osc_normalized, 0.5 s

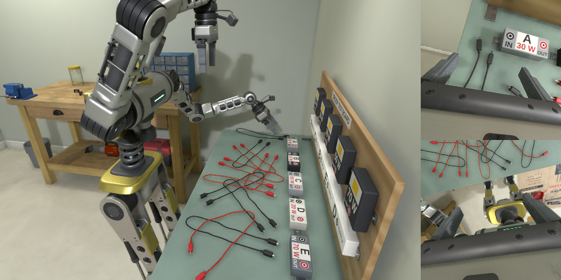R 276 45 1319, 0 0 -100, 0 -100 0, 110. L 510 513 920, 67 3 -74, 3 -100 -1, 110. Base. Camera 491 -785 1474, -22 87 -44, 97 24 -3

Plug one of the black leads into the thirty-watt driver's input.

[0.000, 0.000, 0.000, 0.000, 0.000, 0.000, -1.00, 0.054, -0.003, -0.082, -0.014, -0.005, -0.013, -0.27, 0.000, 0.000, 0.000]
